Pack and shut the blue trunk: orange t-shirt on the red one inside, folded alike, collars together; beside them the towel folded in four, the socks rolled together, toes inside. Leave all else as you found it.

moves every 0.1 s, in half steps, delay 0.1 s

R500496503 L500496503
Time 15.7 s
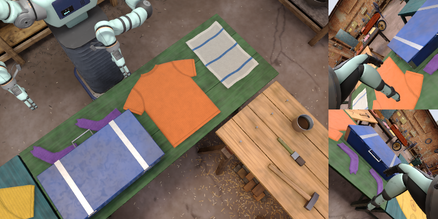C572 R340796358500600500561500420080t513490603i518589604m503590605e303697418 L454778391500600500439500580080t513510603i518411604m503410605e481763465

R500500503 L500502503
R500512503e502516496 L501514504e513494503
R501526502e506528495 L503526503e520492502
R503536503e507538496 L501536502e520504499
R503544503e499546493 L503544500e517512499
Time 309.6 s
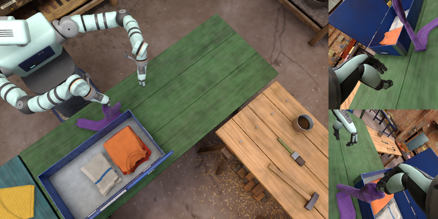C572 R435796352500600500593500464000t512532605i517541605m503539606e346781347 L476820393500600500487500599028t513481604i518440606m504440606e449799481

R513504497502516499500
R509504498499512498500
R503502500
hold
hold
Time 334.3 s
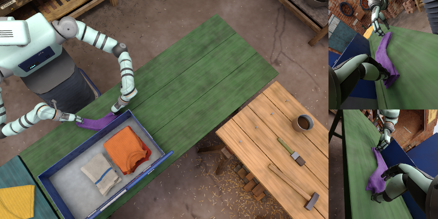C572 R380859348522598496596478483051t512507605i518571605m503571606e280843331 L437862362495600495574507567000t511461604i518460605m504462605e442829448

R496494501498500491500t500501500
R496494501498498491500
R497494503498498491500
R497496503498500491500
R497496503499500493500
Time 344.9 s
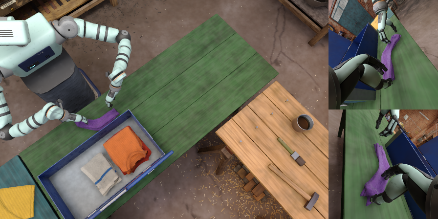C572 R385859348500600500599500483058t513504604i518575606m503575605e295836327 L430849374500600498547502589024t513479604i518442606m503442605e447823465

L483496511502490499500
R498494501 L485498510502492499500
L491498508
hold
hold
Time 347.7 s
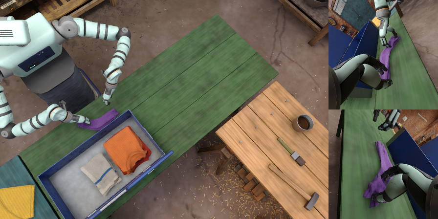C572 R388865348502600500599498483047t513510604i517570606m503569605e296840329 L427849377500600500539500592024t513479604i518442606m503442605e447821468

R502498499t500504500i500495500m500495500
Rt500504500i500495500m500495500
R500498500t500504500i500495500m500495500
R502498499t500504500i500494500m500495500
R503498500t500504500i500494500m500495500
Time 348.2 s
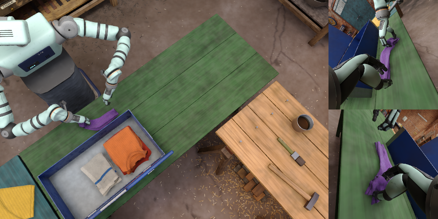C572 R389865347502600500599498483034t513516604i517563606m503562605e296840329 L427849377500600500539500592024t513479604i518442606m503442605e447821468

Rt500504500i500494500m500495500
R500498500t500504500i500494500m500495500
R500498500t500504500i500493500m500495500
R500498500t500504500i500493500m500495500
R502498499t500504500i500493500m500495500
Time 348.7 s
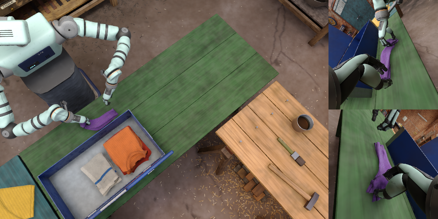C572 R390864347502600500599498483021t513521605i517555606m503555605e297839330 L427849377500600500539500592024t513479604i518442606m503442605e447821468

R503498500t500505500i500493499m500495500
Rt500505500i500493499m500495500
R500498500t500505500i500493500m500495500
R502498499t500505500m500495500
Rt500506500i500493499m500495500
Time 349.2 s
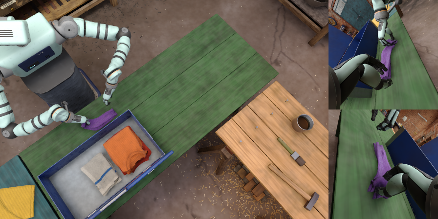C572 R390864347502600500599498483009t513525605i518546606m503548605e298839330 L427849377500600500539500592024t513479604i518442606m503442605e447821468

R501498502t500507500i500493498m500495500
Rt500504499m500494500
Ri500497499m500494499
Rt500508498i500497499m500497499
Rt501516496i499493497m501497498
Rt502523493i498489495m501495497
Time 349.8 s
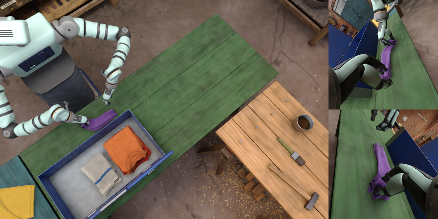C572 R391864347502600500599498483005t513524606i518542605m503543606e298839330 L427849377500600500539500592024t513479604i518442606m503442605e447821468

R497496500499500496500t502528490i498486493m501493495
R497492500498500491500m500493496
R496490501498500488500
R496490501498500488500
R496490501498500486500
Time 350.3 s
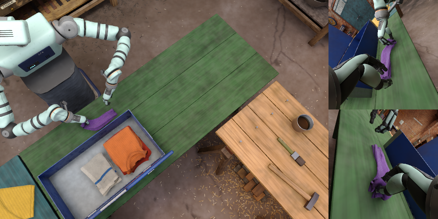C572 R391863347508600498598492483004t512527606i518543606m503543606e296840330 L427849377500600500539500592024t513479604i518442606m503442605e447821468

R496490501498500486500
R496490501497500484500
R497490503497500484500
R498490501497500484500
R496490501496500483500
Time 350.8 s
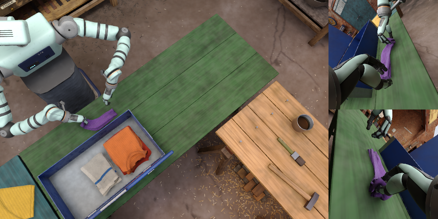C572 R391861347522597496596477483003t512527606i518543606m503543606e291844332 L427849377500600500539500592024t513479604i518442606m503442605e447821468

R496490501497500481500
R496490501497500481500
R494490502497500481500
R494490502497500481500
R496490501496500480500
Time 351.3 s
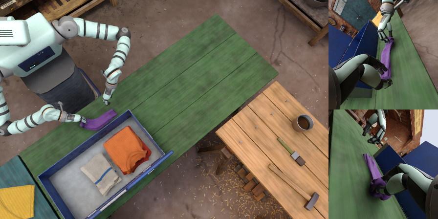C572 R391859347539592494591461484003t512527606i518543606m502543606e284848335 L427849377500600500539500592024t513479604i518442606m503442605e447821468

R496492501496500480500
R494492502497500481500
R496492501496500480500
R497496503496500480500
R494498502497500481500
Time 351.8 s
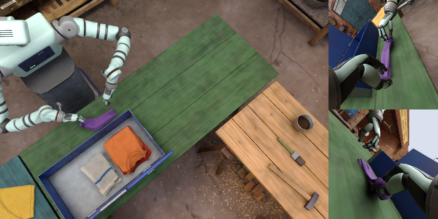C572 R390857347555583491582444486003t512528605i518543606m502544606e278853340 L427849377500600500539500592024t513479604i518442606m503442605e447821468

R494498502497500481500
R496498501495500481500
R496500501496500483500
R494500502497500481500
R494498502499500483500
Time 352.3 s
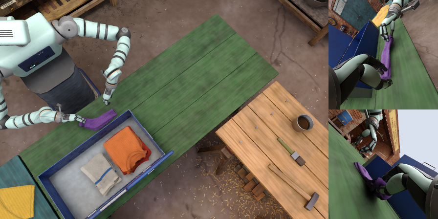C572 R390857347568572488571431488003t512528605i518543606m502544606e272858347 L427849377500600500539500592024t513479604i518442606m503442605e447821468

R493498501497500484500
R493500501497500484500
R491502502498500486500
R487504503497500490500
R483508504498500494500
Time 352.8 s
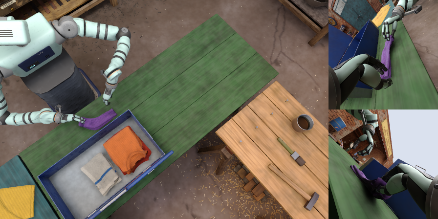C572 R388857347578561487560421490003t511528605i518543606m502544606e268863355 L427849377500600500539500592024t513479604i518442606m503442605e447821468

R478516505
R475520505
R484512503
hold
hold
